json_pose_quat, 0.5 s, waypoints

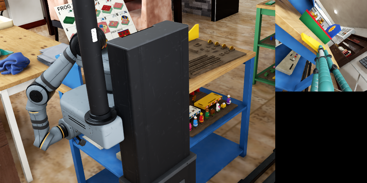R 421 -142 9, 0 -100 0, 0 0 100, 17. Base. Camera -748 606 816, 68 -57 -46, -67 -74 -8
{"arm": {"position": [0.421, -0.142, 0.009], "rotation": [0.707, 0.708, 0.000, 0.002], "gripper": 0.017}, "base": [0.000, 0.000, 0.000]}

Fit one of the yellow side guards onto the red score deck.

{"arm": {"position": [0.423, -0.154, 0.052], "rotation": [0.650, 0.759, 0.004, -0.022], "gripper": 0.000}}
